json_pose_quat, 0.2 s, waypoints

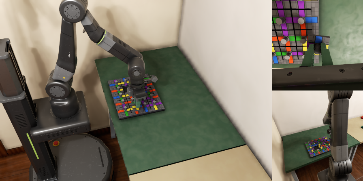R 414 -170 90, 1 -2 -100, 8 -100 3, 14. Base. Camera 143 -1078 1079, 20 70 -69, 96 -28 0
{"arm": {"position": [0.414, -0.170, 0.090], "rotation": [0.012, 0.999, 0.038, 0.007], "gripper": 0.014}, "base": [0.000, 0.000, 0.000]}

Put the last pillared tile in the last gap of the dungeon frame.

{"arm": {"position": [0.415, -0.118, 0.091], "rotation": [0.015, 0.998, 0.056, 0.015], "gripper": 0.009}}
